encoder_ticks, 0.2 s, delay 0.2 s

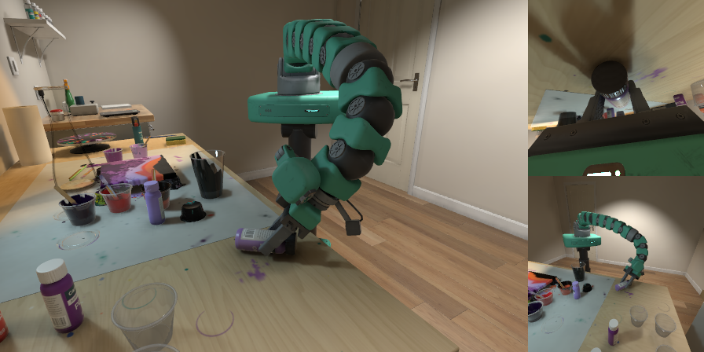R joints -12 32 -8 5 -38 28 120, 727 94 22, 8 -64 -77, 99 13 -1, 41. Torso joints 424. Camera 1168 242 316, -89 -31 -34, -32 95 -4
1912,2407,1960,2101,1611,2370,3414,41,424

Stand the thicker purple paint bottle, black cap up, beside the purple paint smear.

1914,2386,1961,2112,1643,2368,3404,35,424
